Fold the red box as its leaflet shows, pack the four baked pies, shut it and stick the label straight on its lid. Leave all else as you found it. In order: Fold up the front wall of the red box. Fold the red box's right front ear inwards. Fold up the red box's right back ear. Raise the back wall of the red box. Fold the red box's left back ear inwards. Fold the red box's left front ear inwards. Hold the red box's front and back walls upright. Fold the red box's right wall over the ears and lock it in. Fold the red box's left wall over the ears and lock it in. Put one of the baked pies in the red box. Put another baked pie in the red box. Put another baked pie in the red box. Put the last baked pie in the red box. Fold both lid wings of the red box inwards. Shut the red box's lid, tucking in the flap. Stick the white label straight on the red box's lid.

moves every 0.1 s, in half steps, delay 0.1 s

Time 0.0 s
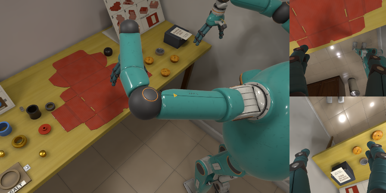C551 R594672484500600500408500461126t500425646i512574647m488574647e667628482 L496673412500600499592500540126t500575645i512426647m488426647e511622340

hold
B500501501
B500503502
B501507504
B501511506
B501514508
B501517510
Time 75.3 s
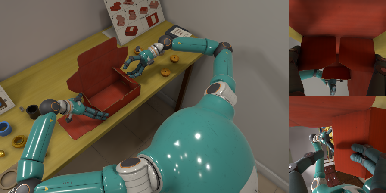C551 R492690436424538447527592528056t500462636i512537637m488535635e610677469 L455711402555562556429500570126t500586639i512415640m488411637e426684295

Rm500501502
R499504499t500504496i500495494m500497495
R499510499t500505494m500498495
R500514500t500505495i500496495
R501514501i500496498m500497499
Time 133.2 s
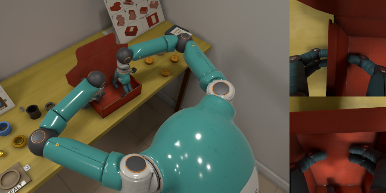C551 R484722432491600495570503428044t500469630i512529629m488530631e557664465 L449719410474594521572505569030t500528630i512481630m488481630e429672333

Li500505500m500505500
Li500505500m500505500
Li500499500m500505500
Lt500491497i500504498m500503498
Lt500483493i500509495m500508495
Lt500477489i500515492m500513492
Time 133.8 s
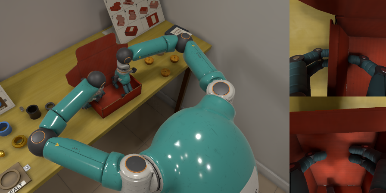C551 R484722432491600495570503428044t500469630i512529629m488530631e557664465 L449719410474594521572505569026t500529630i512485631m488486631e429672333

Lt500478489m500514492
Rm500519506 Lt500480490i500515493m500515493
Lt500486494i500514494m500513494
Lt500489496i500513495m500513495
Lt500488495i500515493m500514493
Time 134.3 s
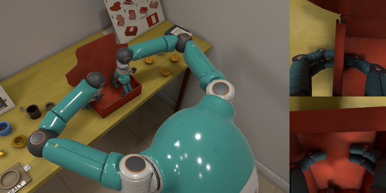C551 R484722432491600495570503428044t500469630i512530629m488530631e557664466 L448720410474594520572505570004t500514626i512492628m488492628e428672332

Ri500512510 Li500514493m500514493
L503504506501502501500t500491496i500511495m500511495
L501504504503502500500t500495498i500508496m500508496
L501504504504500499500t500497499i500506497m500506497e499496496
L500504506506500500500t500499500i500505498m500505498
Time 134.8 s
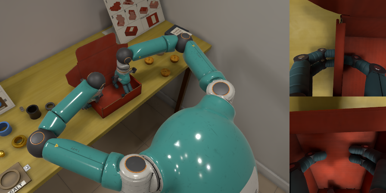C551 R484722432491600495570503428044t500469630i512529629m488530631e557664466 L448719409473594521572505569004t500514628i512492630m488493630e428672332

L500504506508502506500t500499500i500504498m500504498
L497506508513502510500t500500501m500503499
L497506511516502513500i500503498
Rm500517506 L496506513516502513500t500500501m500502499
Ri500513510 L496506513516500513500i500503499m500502500
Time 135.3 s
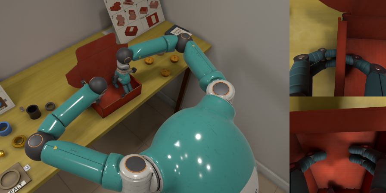C551 R484722432491600496570503428044t500469630i512529629m488531631e557665466 L447720410466589530572504569005t500515629i512492630m488493629e427672329

L497508511516500513500
L497510508513502513500t500500499
Ri500514509m500517505 L499514507513502513500t500500499
L500520506514502514500
L501524504514502514500t500499499i500502499m500502499
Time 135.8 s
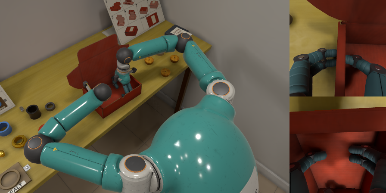C551 R484722432491600496570503428044t500469630i512529629m488531631e557664466 L445718412457581540572504570006t500516629i512492631m488492630e427674328

L503528503511502511500
Rm500516505 Lm500502499
hold
hold
Rm500515505 L501526501i500502499m500502499
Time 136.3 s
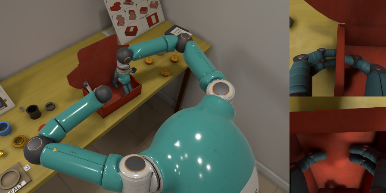C551 R484722432491600495570503428045t500469630i512529629m488531631e557665466 L445718412455578543572503569007t500516628i512491631m488491631e427674327

L501524501t500502501i500497500m500497500
Lt500506501i500490500m500490500
L500520503t500508502i500487500m500487500
Ri500514509 L499514501507500507500t500507501m500488500
Rm500514505 L497506503504500504500m500493500
L500496503499500499500
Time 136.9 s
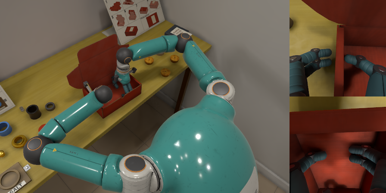C551 R484722432491600495570503428045t500469630i512529629m488531631e557665465 L445718412456578544572502569027t500523630i512479631m488479631e427674327

L501484501496498493500
L507472496486498483500t500505500i500494500m500495500
L514464489477500474500
Rm500513505 L520456486473500470500
L518452485470500470500
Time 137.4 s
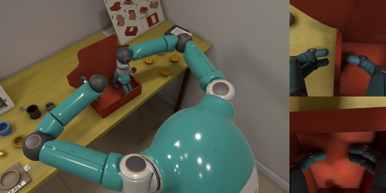C551 R484722432491600495570503428045t500469630i512529629m488531631e557664465 L448711410468589532572500569037t500528630i512473631m488474631e427669328

L520446483470500473500
L518446482473500476500
L510466490483500483500
Ri500515509m500512505 L501490499
hold
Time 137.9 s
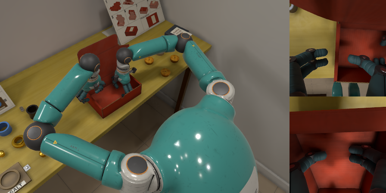C551 R484722432491600495570503428045t500469630i512529629m488531631e557664465 L453699405488599512572500569040t500529630i512472631m488472631e429662333

hold
R507530501 L477488480501508499500
R508510503 L458472457504516499500e485482436
R511472503503500506500m500511504 L449464446504518499500
R514432503501498510500m500506502 L454464445503518497500
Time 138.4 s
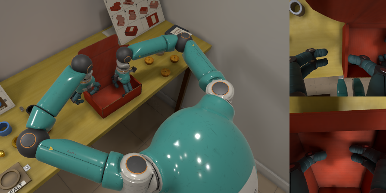C551 R484720432492600496570502428050t500469630i512534634m488539635e557664466 L447695399490598515577498564040t500529630i512472631m488472631e427660326

R513406504501494513500i500500499m500495498 L455464446501518499500
R514406503504486510500i500490494m500490496 L452464446503518500500
R525430503508466506500i500488494m500490496 L452466446503516497500
R537454503516444504500i500491495m500493497 L452466446503516497500
R544468504520434503500e535476504 L452466446503518497500
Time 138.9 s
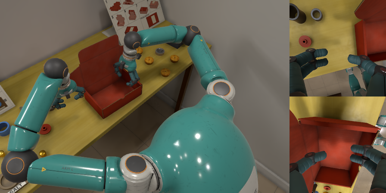C551 R490699433484599498581512443047t500468630i512533632m488532632e564655467 L435684384495598520587494550040t500529630i512472631m488472631e426657307

R541474504520438503500 L456468450501518499500
R524484502513462501500t500500501 L473482470
R508496500t500501500 L490494490500502500500
hold
hold
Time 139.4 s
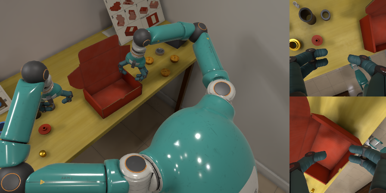C551 R497694434482598503596518478044t500469630i512530631m488530631e571651468 L427679376498598522591493541040t500529630i512472631m488472631e427654296

hold
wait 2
R501500499 L503502500
R503500497
hold
R500500500
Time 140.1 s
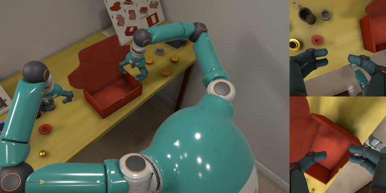C551 R497694433482598503596518477044t500469630i512530631m488530631e571651468 L428679376498598522591493541040t500529630i512472631m488472631e427654296

hold
Lm500499500
Lt500507507i500493507m500492507
Lt500517514i500477515m500477515
Lt500533516i500465515m500465515
Lt500538509i500463508m500463508
Lm500476502
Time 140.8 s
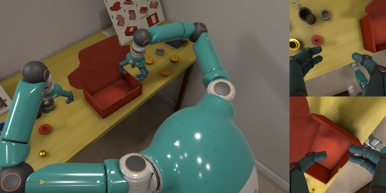C551 R497694433482598503596518477044t500469630i512530631m488530631e571651468 L428679376498598522591493541077t500546643i512451645m488451645e427654296

Lt500515498i500488499m500488499
Lm500496500
hold
Rt500499501i500500501m500500501 Lt500501500
Rt500493507i500507507m500507507
Rt500480515i500522515m500522515
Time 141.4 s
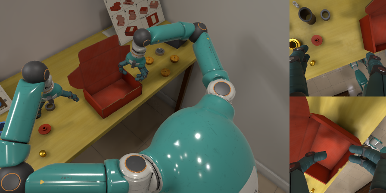C551 R497694433482598503596518477044t500469630i512530631m488530631e571651468 L428679376498598522591493541126t500575645i512426646m488426647e427655296

Rt500466515i500533515m500533515
Rt500467509i500535508m500535508
Rt500477502i500523502m500523502
Rt500487499i500512500
hold
